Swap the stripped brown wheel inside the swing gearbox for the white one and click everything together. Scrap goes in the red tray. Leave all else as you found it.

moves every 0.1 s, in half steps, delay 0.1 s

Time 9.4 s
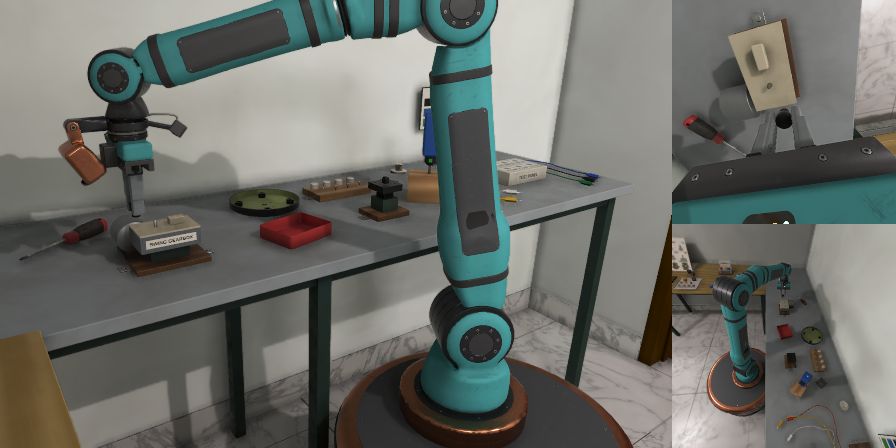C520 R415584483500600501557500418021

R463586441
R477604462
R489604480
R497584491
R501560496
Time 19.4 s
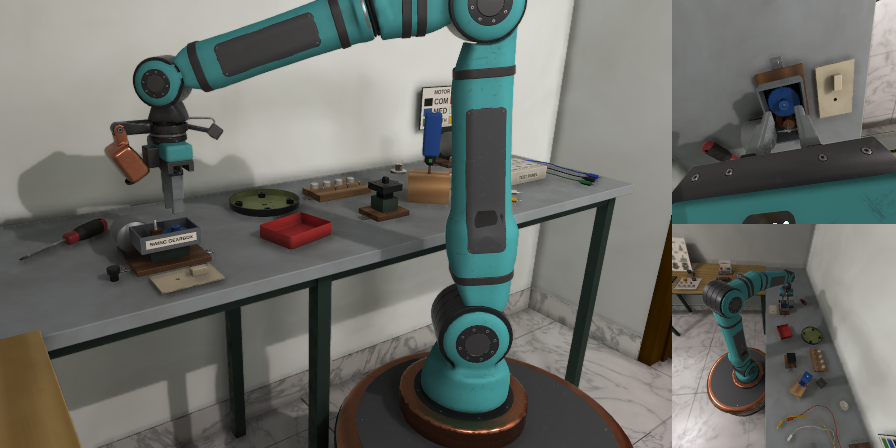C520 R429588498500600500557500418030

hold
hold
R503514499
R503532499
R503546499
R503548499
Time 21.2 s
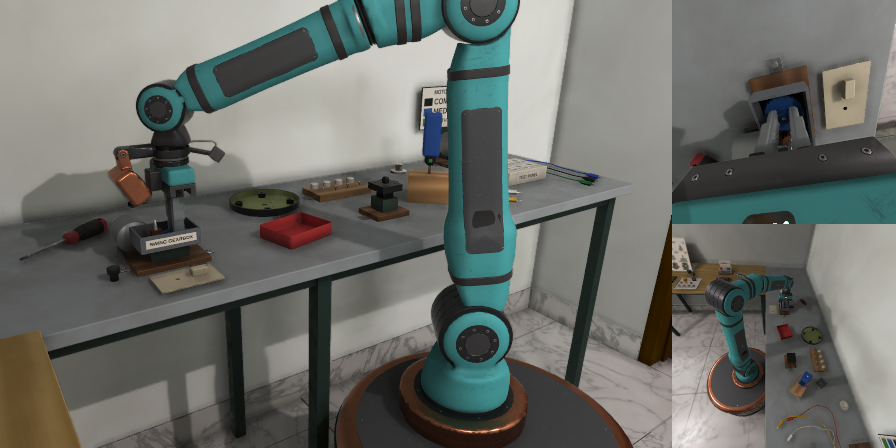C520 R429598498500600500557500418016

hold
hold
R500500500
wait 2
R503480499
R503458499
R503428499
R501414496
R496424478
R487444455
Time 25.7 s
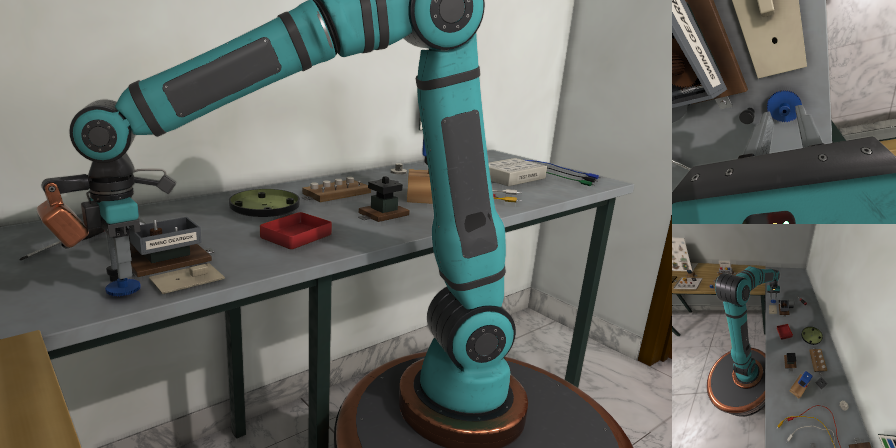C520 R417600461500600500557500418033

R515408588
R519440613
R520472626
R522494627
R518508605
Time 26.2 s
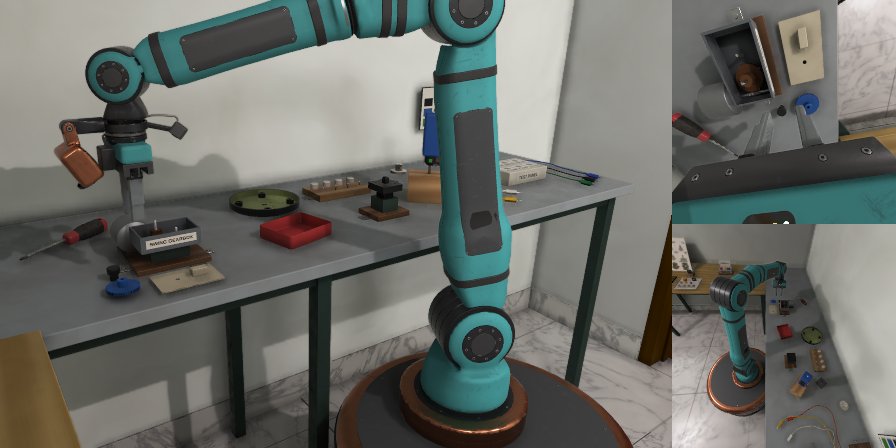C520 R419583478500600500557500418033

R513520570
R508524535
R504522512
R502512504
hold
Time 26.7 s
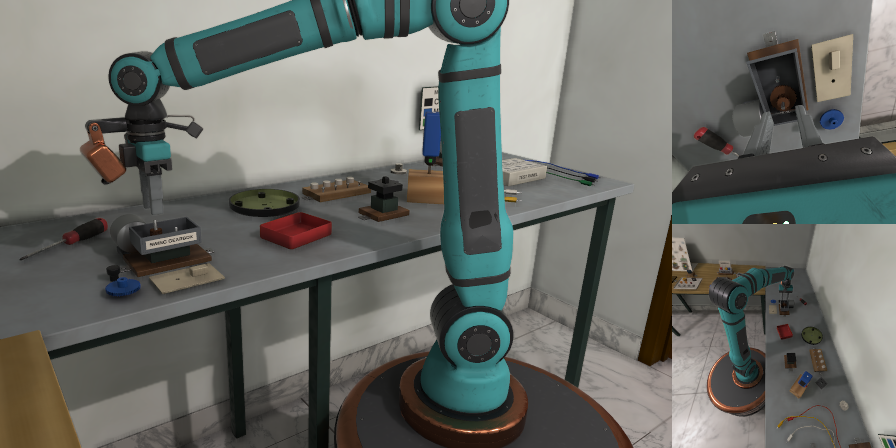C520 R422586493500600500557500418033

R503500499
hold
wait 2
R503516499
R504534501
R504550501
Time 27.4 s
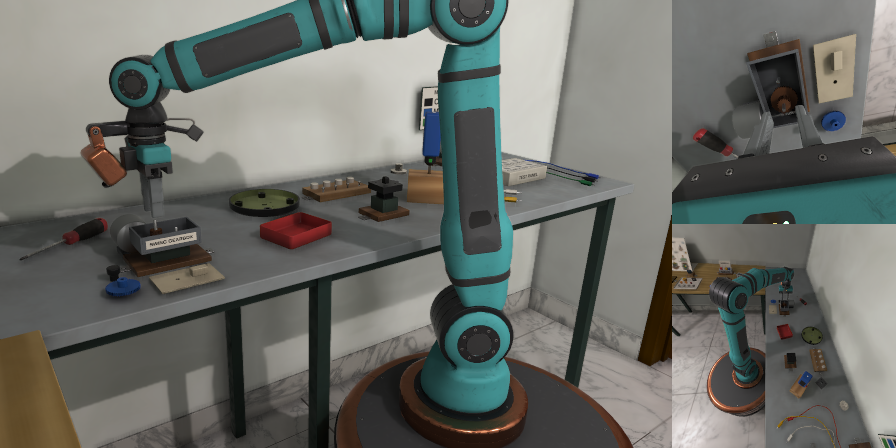C520 R422588493500600500557500418033

R502552501
R502542501
R503530499
R503514499
hold
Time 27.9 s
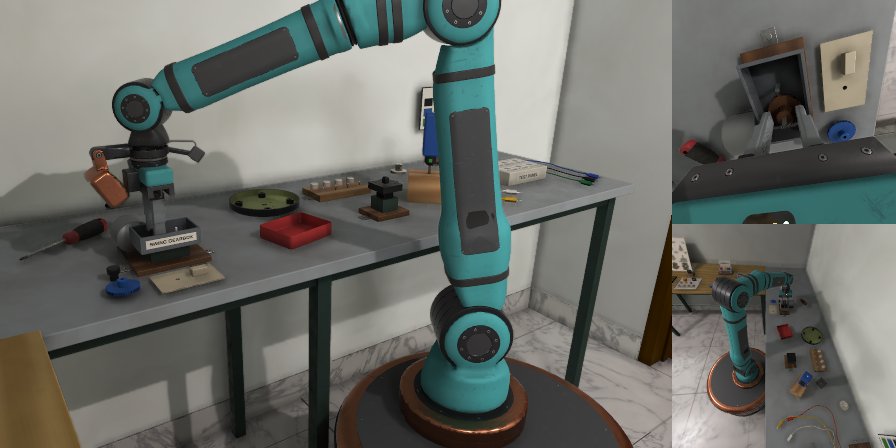C520 R422598493500600500557500418033

hold
R503498499499500502467
hold
hold
hold
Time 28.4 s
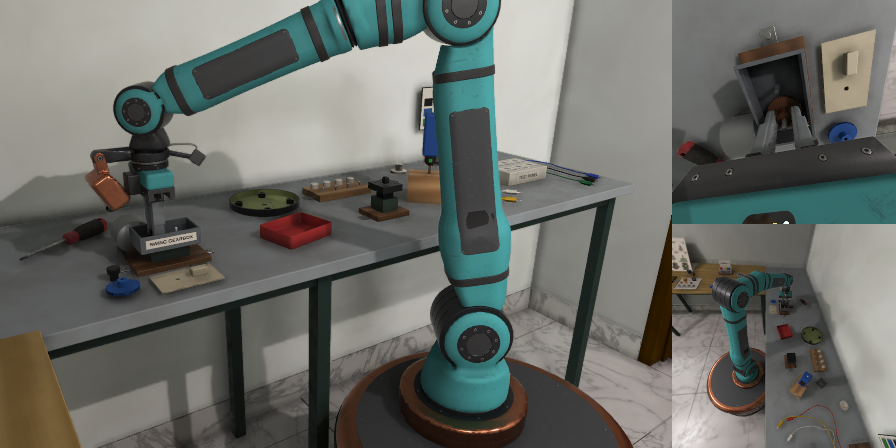C520 R422598493500600500557500418019

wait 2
R501476498
R501454498
R503430499
R504422501
R516426509
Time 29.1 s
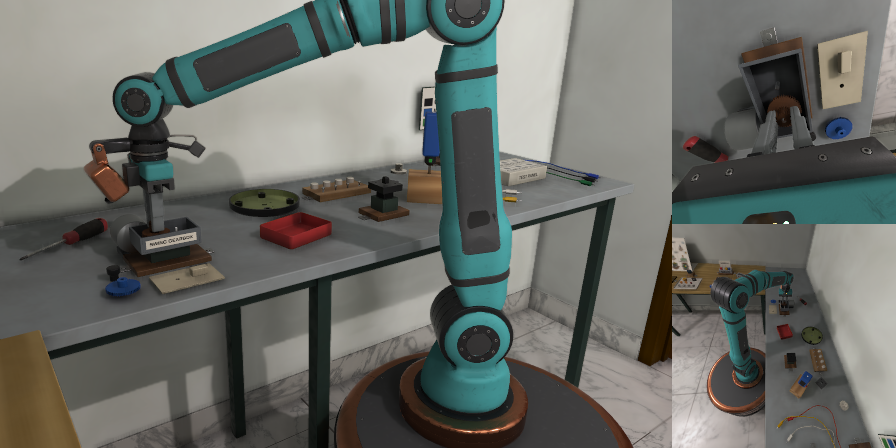C520 R422593493499600500557500418019

R534436518
R566452538
R596468554
R616482568
R625488572
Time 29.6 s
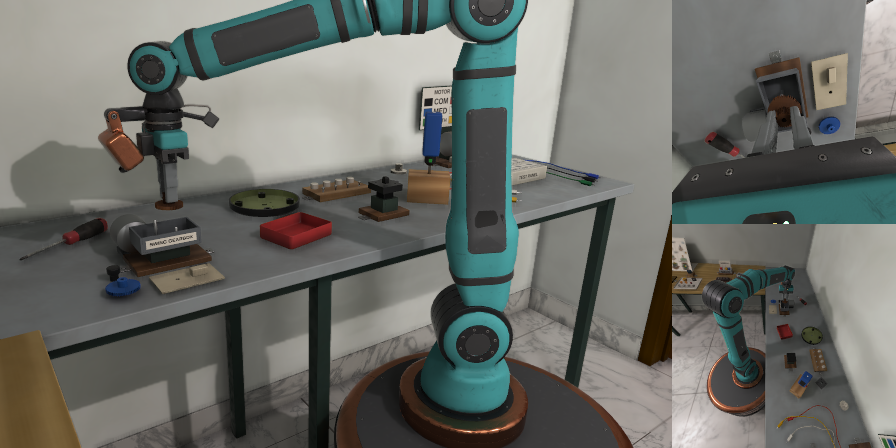C520 R430581498499600499557500418019

R626494575
R629496574
R629500574
R629504574
R626510575
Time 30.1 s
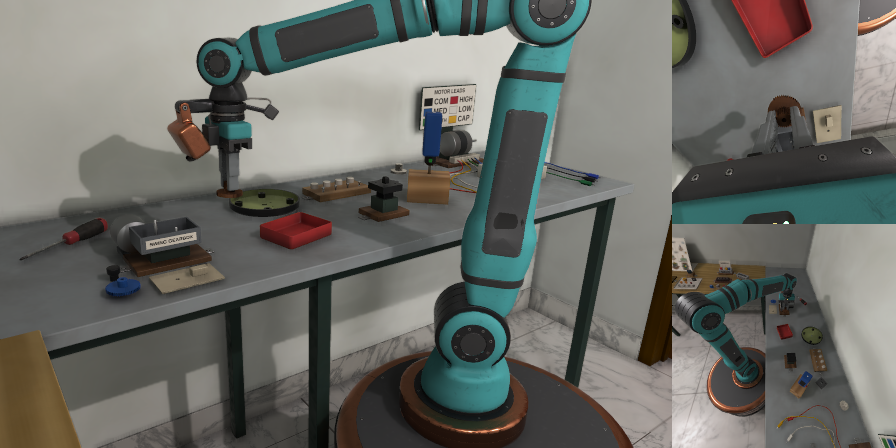C520 R456580513499600499557500418019

R624520573
R613536565
R595552556
R563556536
R532552520
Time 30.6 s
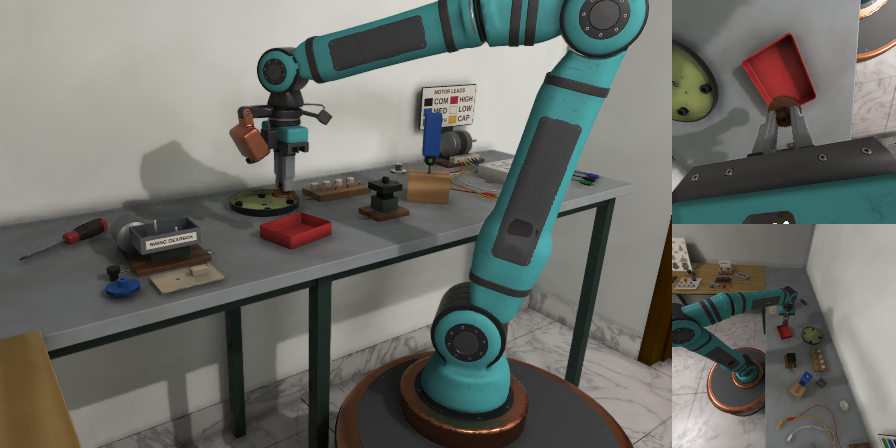C520 R480586528499600499557500418019

R511534505
hold
R501504498
hold
hold
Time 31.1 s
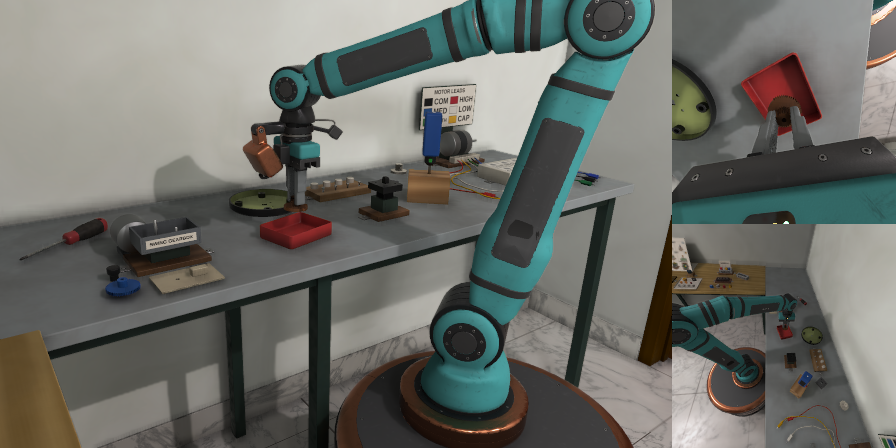C520 R484593530499600500557500418019

hold
hold
R499498497
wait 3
R501516498
R501534498501500498500
R501558498
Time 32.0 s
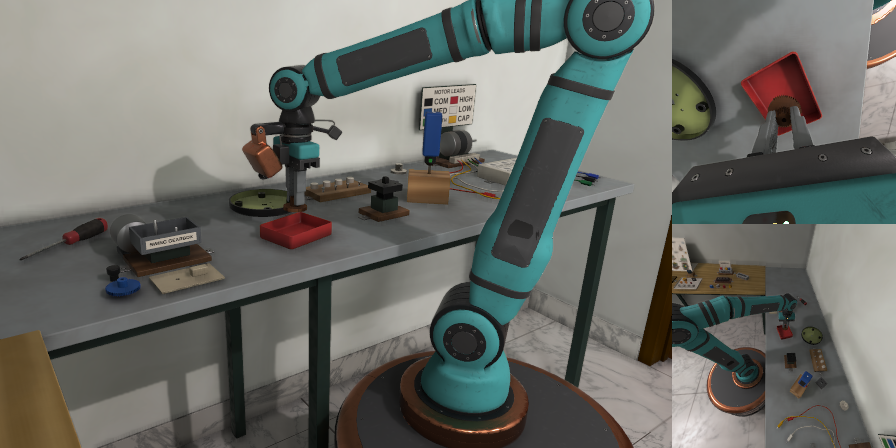C520 R484593530499600500557500418019

R500568500
R503564499
R503548499
R503530499
R501516498
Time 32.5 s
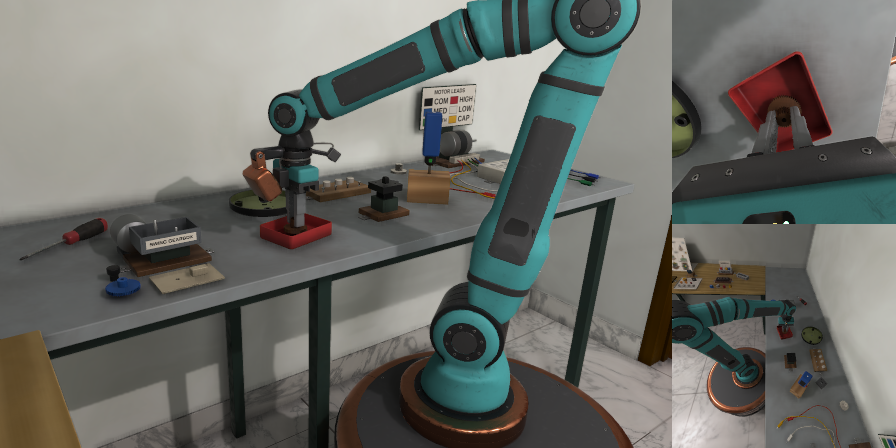C520 R484606530500600500557500418019

hold
R501504498
hold
hold
R501498498500500500500
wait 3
R501498498500500500511
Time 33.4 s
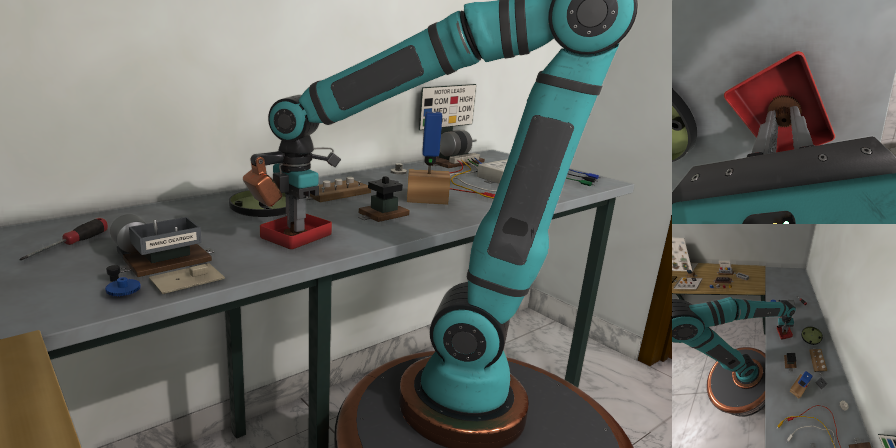C520 R484607530501600500557500418019

hold
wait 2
R500490500
R501474498
R504454505501500503506
R512436518
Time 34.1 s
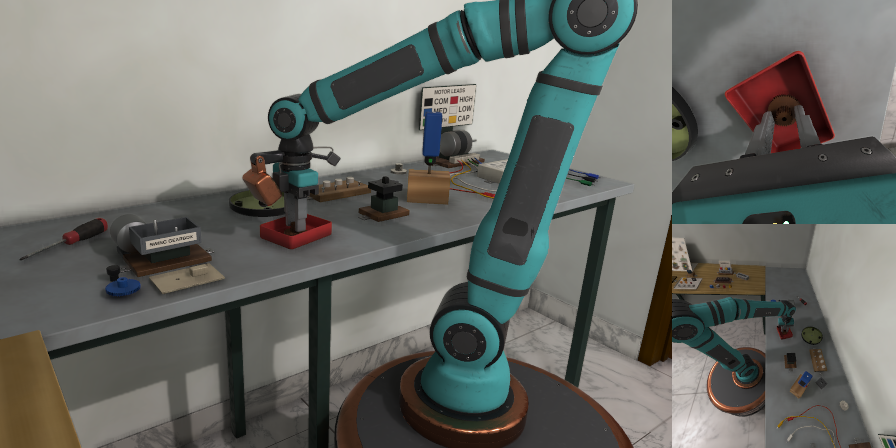C520 R484605530501600500557500418030

R523430540
R539436573
R553450600
R561464615
R564474622
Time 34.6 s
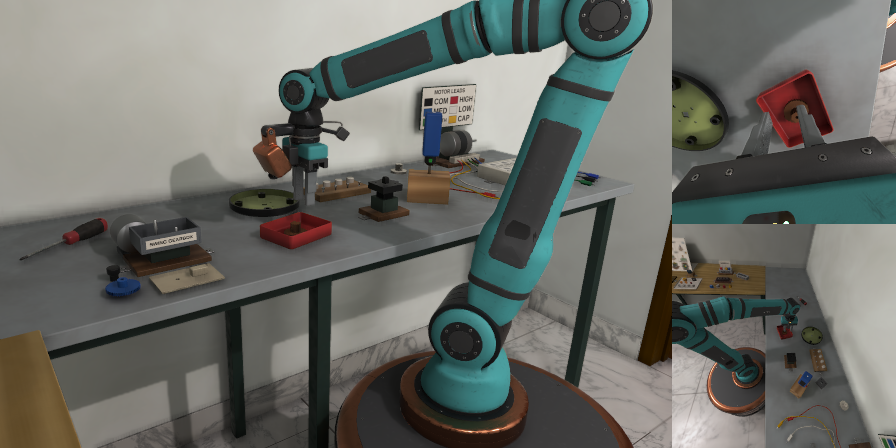C520 R489594540499600500557500418036

R566482626
R568486627
R568490627
R566490626
R566494626
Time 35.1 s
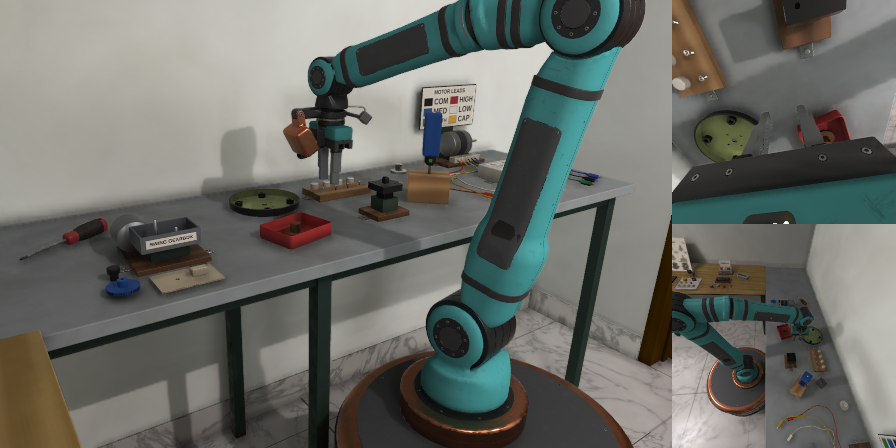C520 R503590568499600499557500418036

R567496629
R568496627
R567498629
R568498627
R567500629
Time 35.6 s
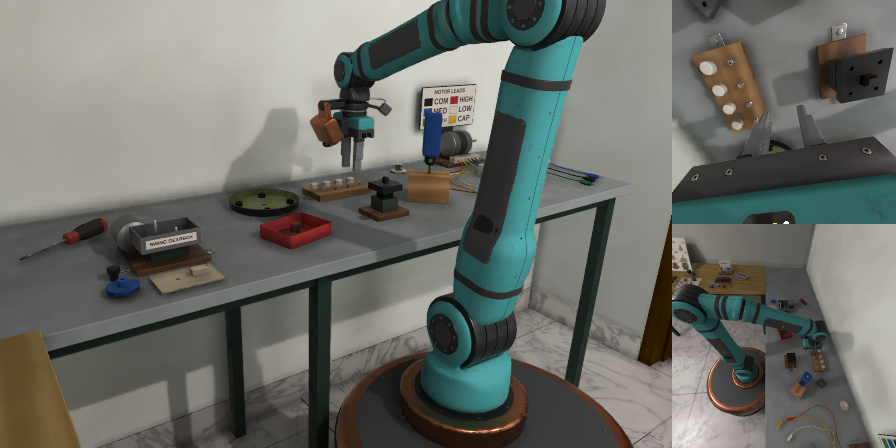C520 R515589592499600499557500418036

R568500627
R565500627
R566500626
R566502626
R568504627
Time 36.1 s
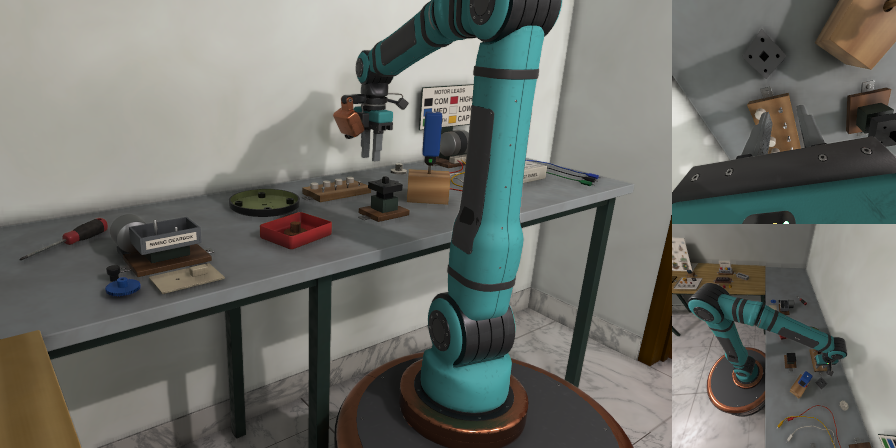C520 R530589621499600500557500418036

R565504627
R565506627
R565506627
R566508626
R565512625
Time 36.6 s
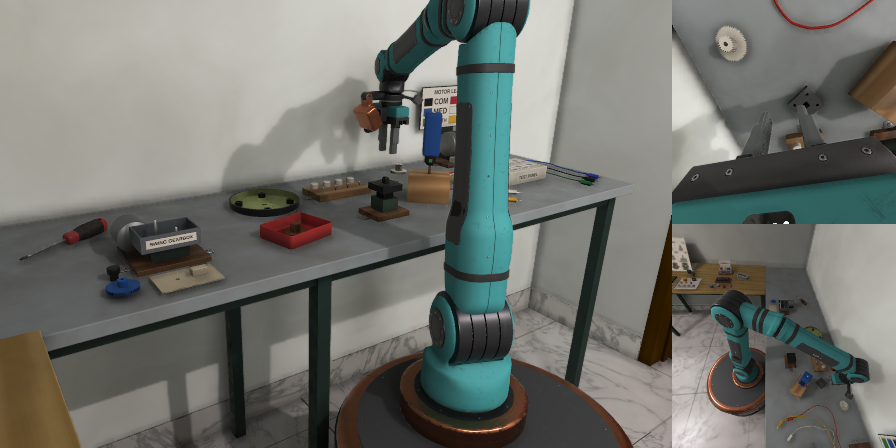C520 R542590644499600500557500418036

R560518617
R552524601
R536530568
R520532538
R508526513
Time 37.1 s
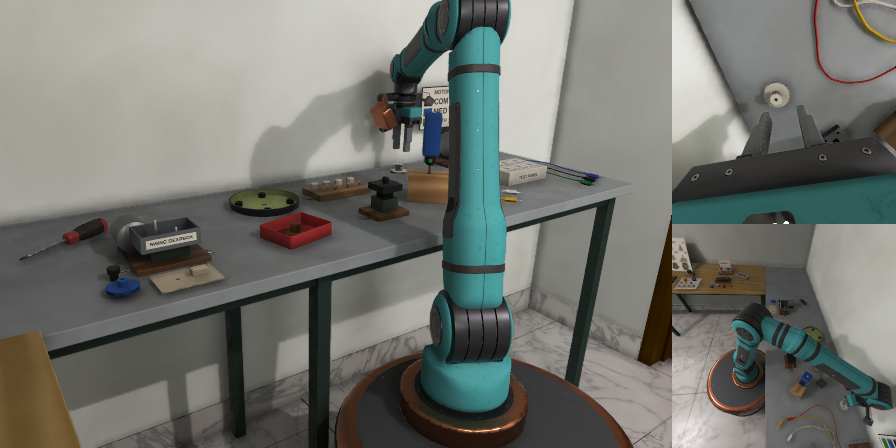C520 R554594668499600499557500418036

R502518501501500498500
hold
hold
hold
hold
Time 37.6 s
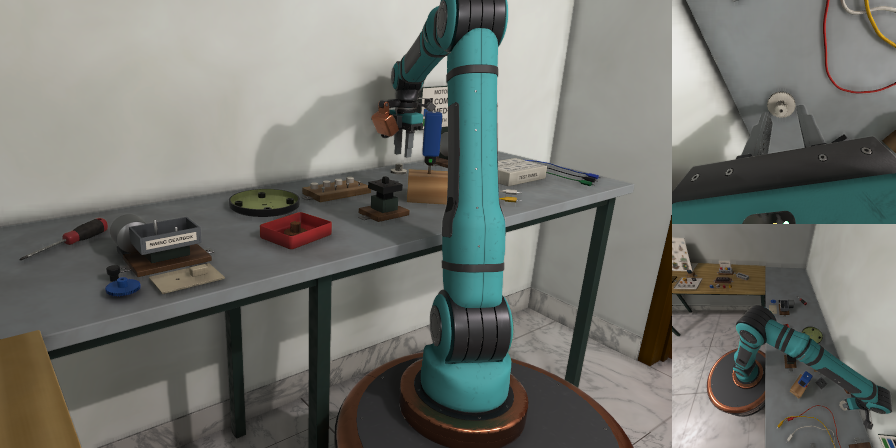C520 R555598669500600500557500418036

hold
hold
R498496499
hold
hold
R499496497
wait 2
R492512497
R486528500
R486544500
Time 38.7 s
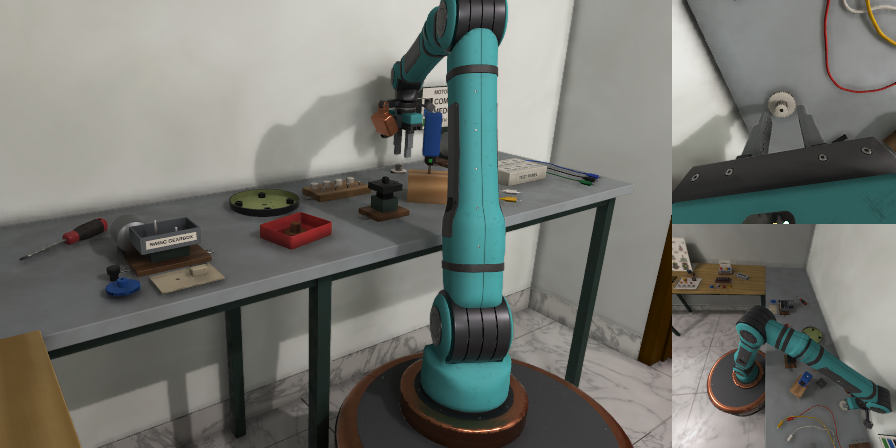C520 R554600670500600500557500418036

R491546499
R497538498
R499526497
R499514497
hold
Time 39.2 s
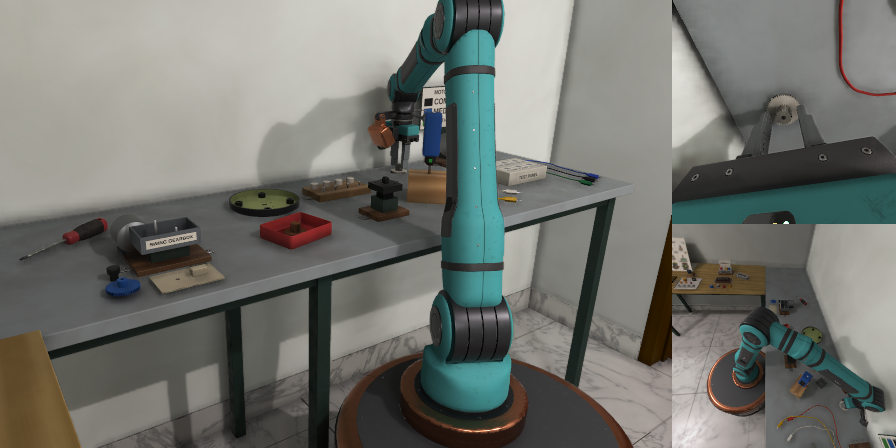C520 R553607670500600500557500418036

hold
R499496497500500500464
hold
hold
hold
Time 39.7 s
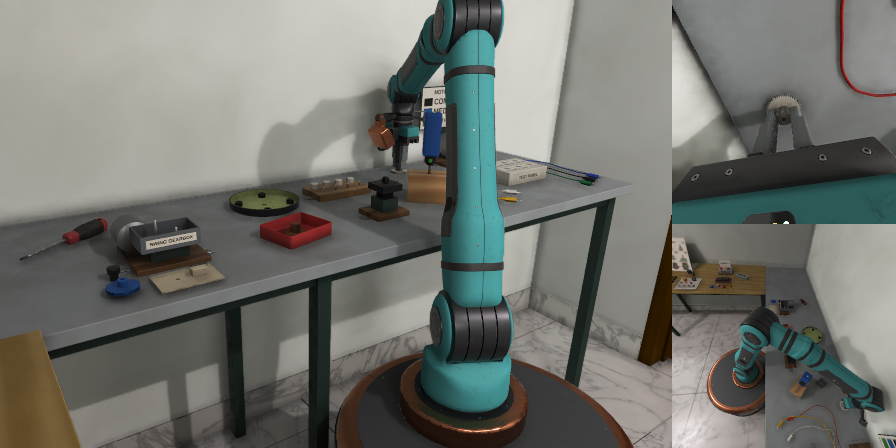C520 R553608670500600500557500418019

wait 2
R499474497
R496450492
R482420473
R464406451
R443408424
R429420405
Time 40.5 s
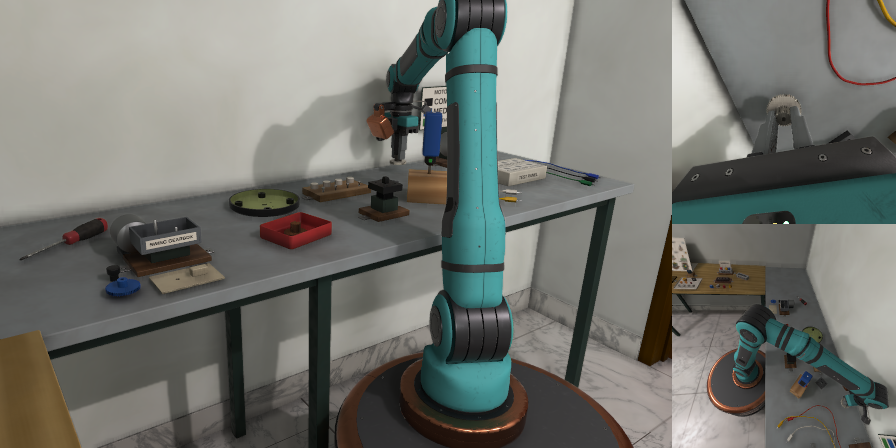C520 R550596665500600500557500418019

R421438392
R417450387
R415462383
R414468382
R413474379
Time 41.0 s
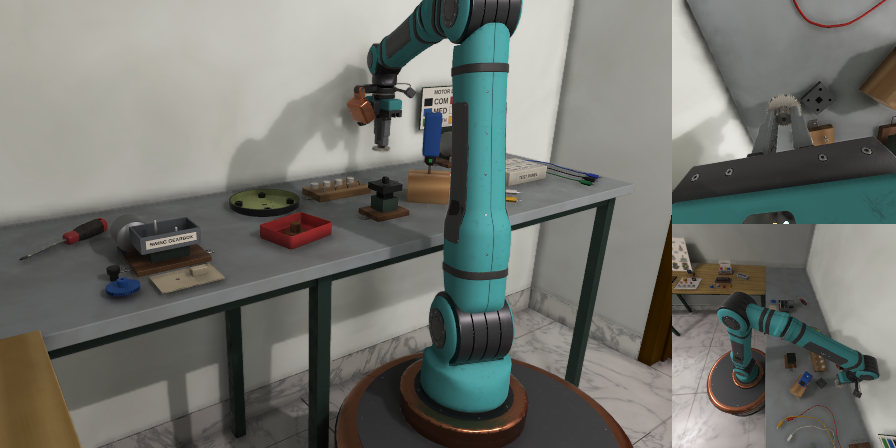C520 R535585646500600500557500418019

R413478379
R413482379
R412484381
R412488381
R412488381
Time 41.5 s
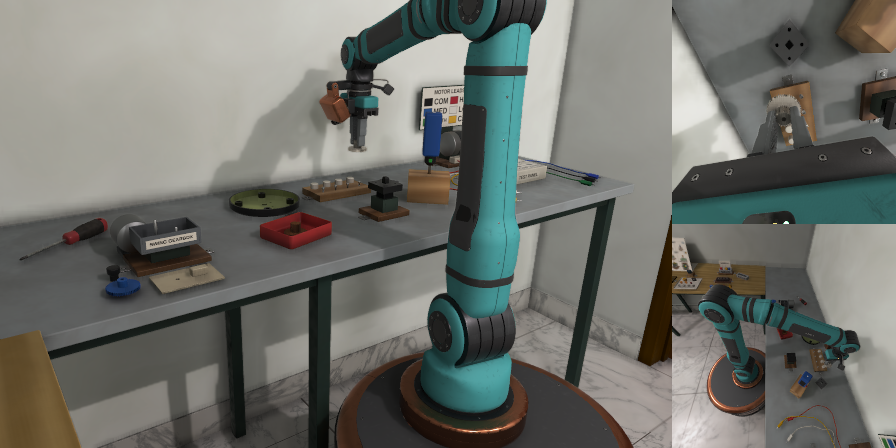C520 R517581621500600501557500418019

R413492380
R413492379
R413494380
R410494380
R410498380
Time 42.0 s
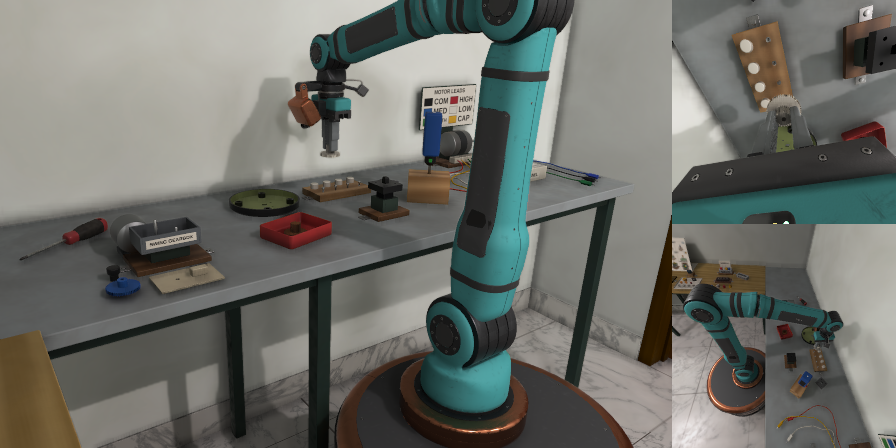C520 R499579597501600501557500418019

R410498380
R412498381
R412498381
R412500381
R412500381
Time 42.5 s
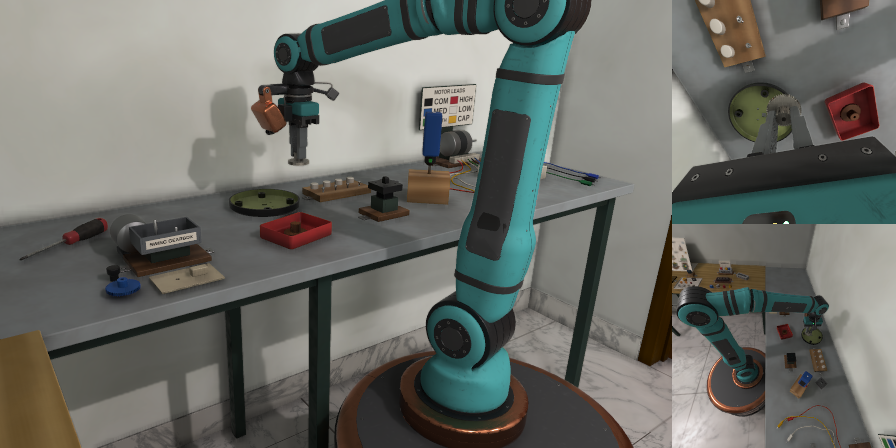C520 R481579572500600501557500418019

R413500379
R411500378
R411500378
R410502380
R412502381
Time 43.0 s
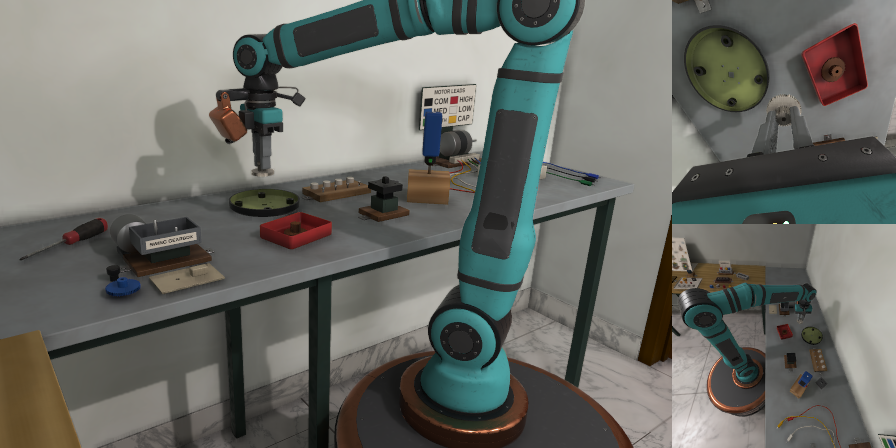C520 R461579545501600501557500418019

R412502381
R412502381
R410502380
R410502380
R410504380
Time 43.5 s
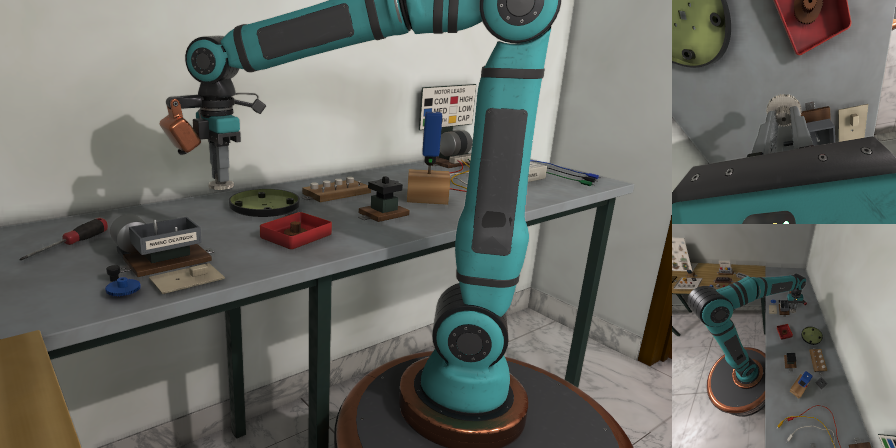C520 R444580523500600501557501418019

R412506381
R414508385
R425512397
R439514416
R461520447
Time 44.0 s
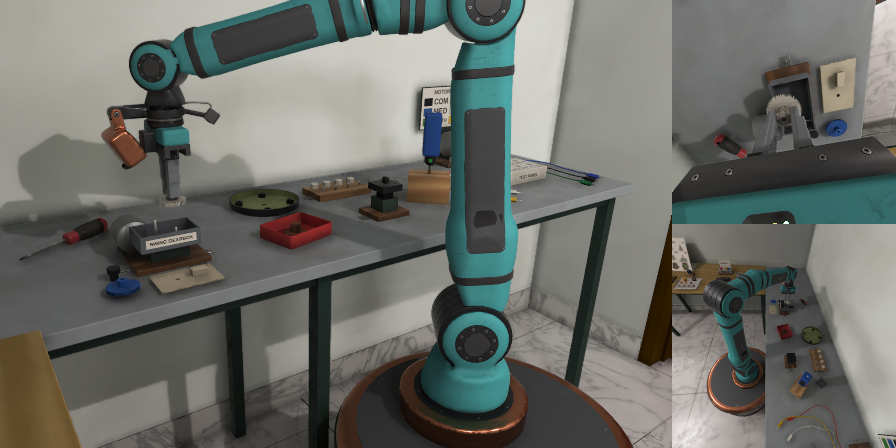C520 R426581500500600501557500418019

R479520474
R494514491
hold
hold
hold
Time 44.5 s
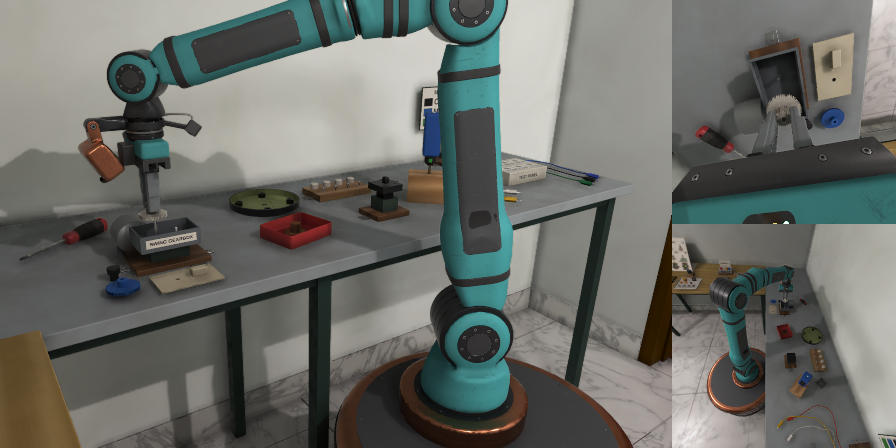C520 R421585493500600500557500418019

hold
R503498499
R504498501
R506498502
R506498502
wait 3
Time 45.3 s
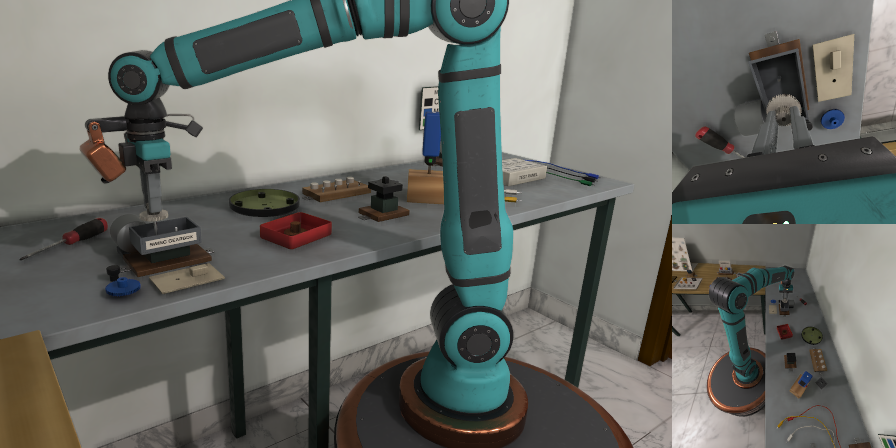C520 R421585493500600500557500418019

R503498499
R503500499
R503504499
R503506499
R503510499
R503510499
R503512499
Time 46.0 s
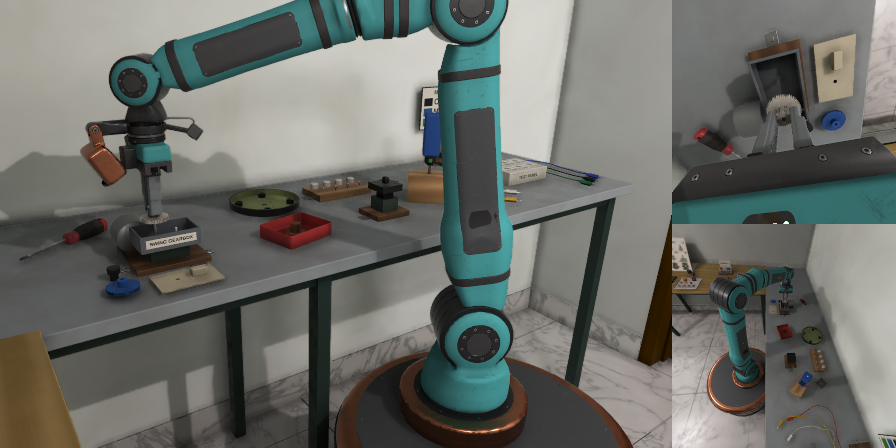C520 R421587493500600500557500418019

R503512499
R503512499
R503512499
R503512499
R501512498
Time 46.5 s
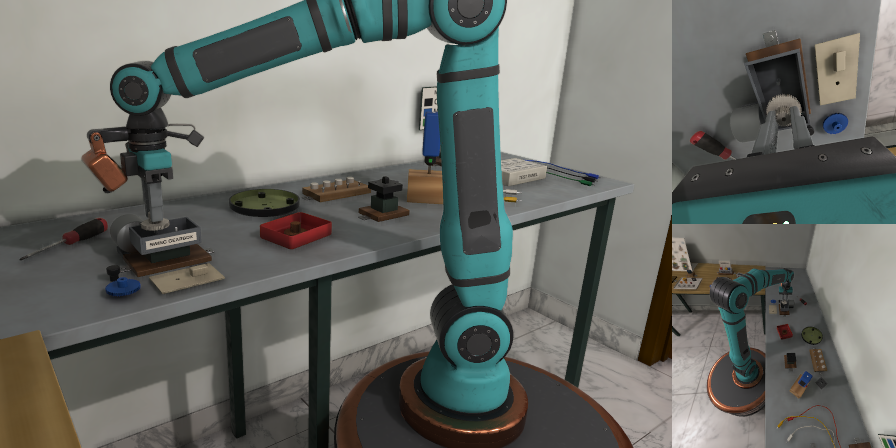C520 R422590493500600500557500418019

R501510498
R503512499
R503512499
R503512499
R503512499
